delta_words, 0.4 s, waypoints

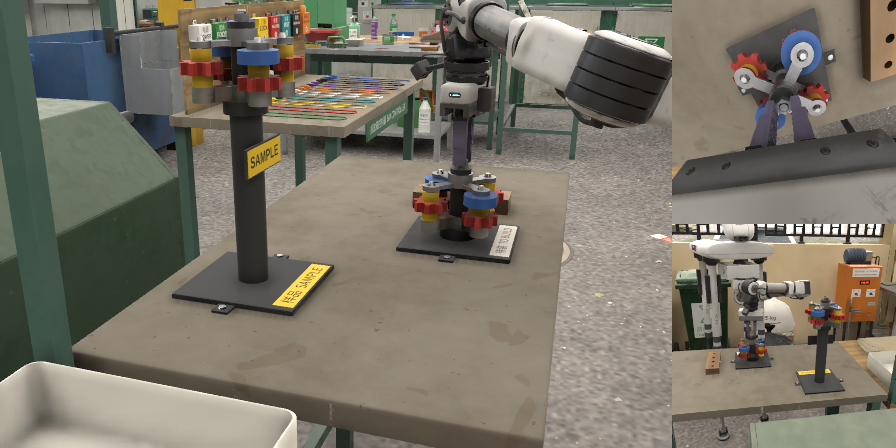R 203 271 1115, 0 100 0, 44 0 90, 18. Base. Camera 1265, 0 33 94, 100 0 0

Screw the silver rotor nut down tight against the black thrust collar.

R near 1 cw 34 close 9 B500500500
